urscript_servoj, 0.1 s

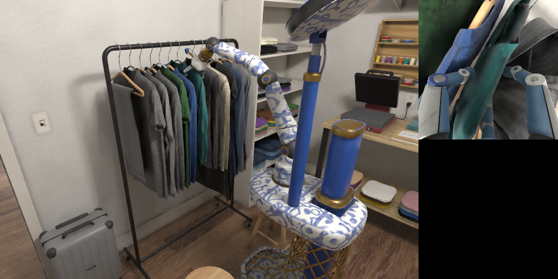R joints 8 25 36 48 -31 65 111, 691 90 1376, 74 1 -67, 0 -100 0, 56, tips 0 -36 146, 31 18 147, -31 18 147. Torso joints 543. Camera -484 1014 1633, 68 -61 -41, -67 -74 -1
servoj([0.1428, 0.4312, 0.6363, 0.8425, -0.5470, 1.1396, 1.9299])
rq_move(154)
set_thumb([0.000, -0.036, 0.146])
set_index([0.031, 0.018, 0.147])
set_middle([-0.031, 0.018, 0.147])
set_torso([0.543])

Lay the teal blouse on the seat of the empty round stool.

servoj([0.1436, 0.4300, 0.6363, 0.8438, -0.5473, 1.1384, 1.9300])
rq_move(153)
set_index([0.032, 0.019, 0.147])
set_middle([-0.032, 0.018, 0.147])
